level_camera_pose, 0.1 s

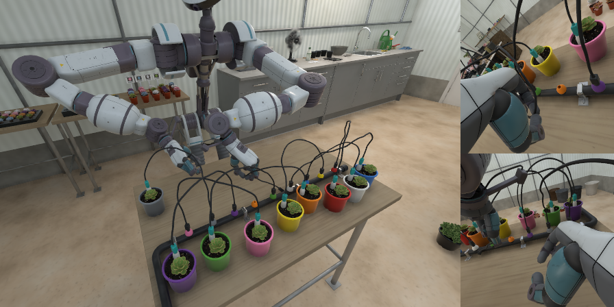R -142 534 715, 70 71 10, 15 0 -99, 10, tips 24 37 133, 26 80 135, 9 54 93. L 49 541 656, 6 99 13, -90 0 44, 0, tips 24 -46 134, 28 -65 136, 9 -56 79. Base. Camera 637, -2 54 84, 100 3 0
R465633429570571510515500401010t500500500i500500500m500500500 L512635414506599513410500544000t500500500i500500500m500500500 B500500500

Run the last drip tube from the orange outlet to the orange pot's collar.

Rt500499500i500499501 L511633414504600508411500546000t501492496i501507496
